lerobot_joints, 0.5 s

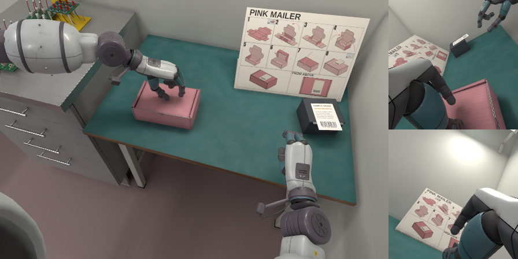R joints -16 35 21 103 -23 14 67, 545 -552 107, 81 9 -58, 59 -2 81, 16, tips 22 33 153, 23 83 155, 9 54 93. L joints 78 24 -91 86 83 -28 -17, 679 -168 96, 8 -24 -97, -28 93 -25, 17, tips 22 -32 153, 23 -84 155, 9 -54 93. Torso joints 548. Base. Camera 103 -372 740, 56 12 -82, 21 -98 0
{"right_j1.pos": -16.3, "right_j2.pos": 35.3, "right_j3.pos": 21.0, "right_j4.pos": 102.8, "right_j5.pos": -22.8, "right_j6.pos": 13.8, "right_j7.pos": 66.6, "right_grip.pos": 13, "right_thumb_x.pos": 21.6, "right_thumb_y.pos": 32.8, "right_thumb_z.pos": 153.4, "right_index_x.pos": 22.9, "right_index_y.pos": 83.1, "right_index_z.pos": 154.9, "right_middle_x.pos": 8.8, "right_middle_y.pos": 54.4, "right_middle_z.pos": 93.1, "left_j1.pos": 78.1, "left_j2.pos": 23.9, "left_j3.pos": -90.7, "left_j4.pos": 86.3, "left_j5.pos": 82.7, "left_j6.pos": -28.1, "left_j7.pos": -17.4, "left_grip.pos": 14, "left_thumb_x.pos": 21.6, "left_thumb_y.pos": -32.0, "left_thumb_z.pos": 153.1, "left_index_x.pos": 22.6, "left_index_y.pos": -84.0, "left_index_z.pos": 154.9, "left_middle_x.pos": 8.8, "left_middle_y.pos": -54.1, "left_middle_z.pos": 92.8, "t1.pos": 548.2, "forward.pos": 0.0, "left.pos": 0.0, "turn_left.pos": 0.0}

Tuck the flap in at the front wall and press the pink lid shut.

{"right_j1.pos": -10.0, "right_j2.pos": 37.2, "right_j3.pos": 25.6, "right_j4.pos": 87.5, "right_j5.pos": -21.0, "right_j6.pos": 25.0, "right_j7.pos": 64.5, "right_grip.pos": 13, "right_thumb_x.pos": 21.7, "right_thumb_y.pos": 32.4, "right_thumb_z.pos": 153.5, "right_index_x.pos": 22.8, "right_index_y.pos": 83.4, "right_index_z.pos": 154.9, "right_middle_x.pos": 8.6, "right_middle_y.pos": 54.8, "right_middle_z.pos": 93.0, "left_j1.pos": 77.9, "left_j2.pos": 23.8, "left_j3.pos": -90.7, "left_j4.pos": 86.1, "left_j5.pos": 82.9, "left_j6.pos": -27.9, "left_j7.pos": -17.7, "left_grip.pos": 16, "left_thumb_x.pos": 22.8, "left_thumb_y.pos": -30.3, "left_thumb_z.pos": 153.5, "left_index_x.pos": 22.4, "left_index_y.pos": -83.8, "left_index_z.pos": 154.5, "left_middle_x.pos": 8.8, "left_middle_y.pos": -54.0, "left_middle_z.pos": 92.8, "t1.pos": 548.4, "forward.pos": 0.0, "left.pos": 0.0, "turn_left.pos": 0.0}
